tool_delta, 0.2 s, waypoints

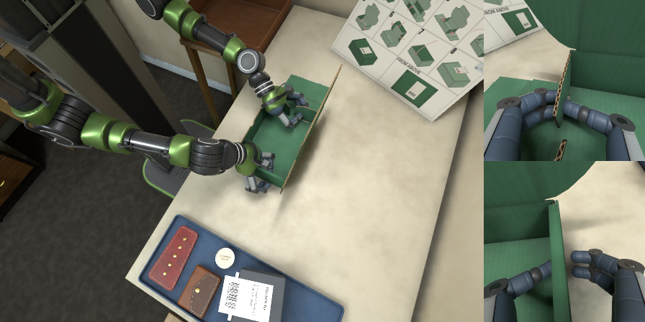R 23 694 207, 51 80 -33, -50 -3 -86, 17, tips 0 -18 129, 12 17 131, -12 17 130. L 142 683 419, 82 54 -21, -31 11 -94, 0, tips 0 4 125, 12 -8 132, -12 -9 130. Base. Camera 706, -8 93 37, 100 9 0

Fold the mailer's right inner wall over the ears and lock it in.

R492498501502510499506t500495500i500505500m500505500 L501501501499501500501t500491494i500511492m500511494 B500500500
